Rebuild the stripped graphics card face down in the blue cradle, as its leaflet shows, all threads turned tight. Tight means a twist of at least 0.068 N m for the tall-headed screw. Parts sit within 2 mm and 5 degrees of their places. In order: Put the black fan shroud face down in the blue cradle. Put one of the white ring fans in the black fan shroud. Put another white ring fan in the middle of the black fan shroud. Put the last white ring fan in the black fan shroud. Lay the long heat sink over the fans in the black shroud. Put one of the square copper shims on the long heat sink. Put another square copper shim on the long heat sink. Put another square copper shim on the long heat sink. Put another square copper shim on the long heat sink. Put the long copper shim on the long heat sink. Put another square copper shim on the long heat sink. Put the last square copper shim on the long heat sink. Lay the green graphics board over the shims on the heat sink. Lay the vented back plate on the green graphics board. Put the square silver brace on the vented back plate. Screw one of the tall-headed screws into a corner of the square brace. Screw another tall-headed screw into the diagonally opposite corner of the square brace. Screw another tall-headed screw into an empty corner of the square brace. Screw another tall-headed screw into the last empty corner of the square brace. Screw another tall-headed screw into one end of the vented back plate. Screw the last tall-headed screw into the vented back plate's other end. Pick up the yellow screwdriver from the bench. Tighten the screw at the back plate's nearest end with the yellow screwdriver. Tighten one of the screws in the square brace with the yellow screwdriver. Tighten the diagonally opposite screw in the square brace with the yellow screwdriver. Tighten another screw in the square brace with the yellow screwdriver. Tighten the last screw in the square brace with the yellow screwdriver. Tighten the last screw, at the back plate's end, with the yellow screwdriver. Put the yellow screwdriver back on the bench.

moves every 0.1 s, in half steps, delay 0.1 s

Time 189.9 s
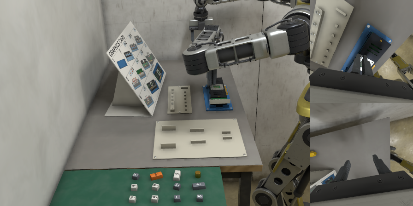C527 R544651693500600500600500497067e616590694 L546665609499600500599501517007e526609540

L500500500499608499500
L500500500499608501500
L500500500500610500500
L500500500500610500500
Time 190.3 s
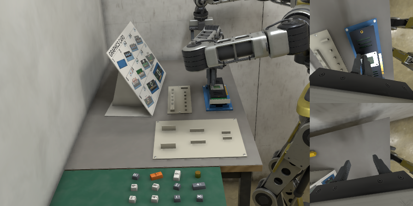C527 R544651693500600500600500497067e616590694 L546665609499600500585500448007e526607540

L500500500499608501500
L500498500499608501500e497480503
L500500500499610499500
L500500500499610499500
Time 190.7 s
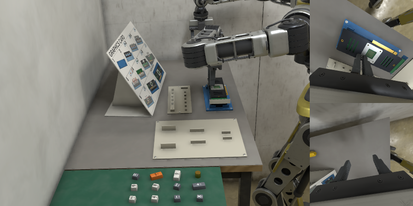C527 R544651693500600500600500497067e616590694 L546665609499600500520500402007e525604541

L500498500499610501500
L500498500499610501500
L500500500499610501500
L500500500500610500500
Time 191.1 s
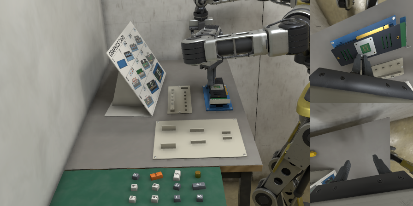C527 R544651693500600500600500497067e616590694 L546665609499600500433500425007e525602541

L500498500499602499500
L500498500499564501500
hold
L500500500500504500500
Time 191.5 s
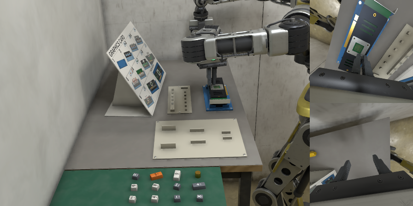C527 R544651693500600500600500497067e616590694 L546665609500600500401500484007e525600541

hold
hold
L500500500500500500510
L500500500500500500509
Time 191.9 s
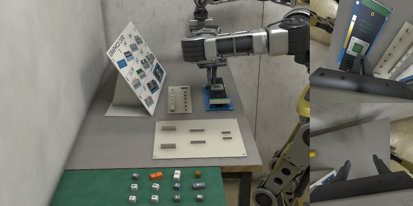C527 R544651693500600500600500497067e616590694 L546665609500600500401500486006e525600541

hold
hold
L500496500500498500500
L499484499500494500500
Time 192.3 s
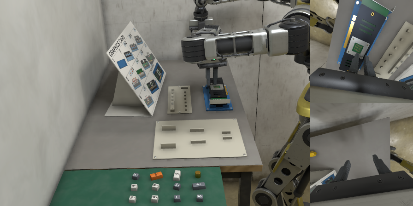C527 R544651693500600500600500497067e616590694 L546665609500600500401500486015e525600541

L493474496500486500500
L479478490500454500500
L464488482500420500500
L457496478500402500500
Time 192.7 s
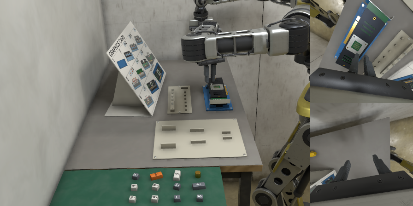C527 R544651693500600500600500497067e616590694 L543660608499600500408499461015e525599539

L455500476501398499500
L455500476501398499500e501500469
L454500478500398500500e501496472
L454500478500396500500e502500476
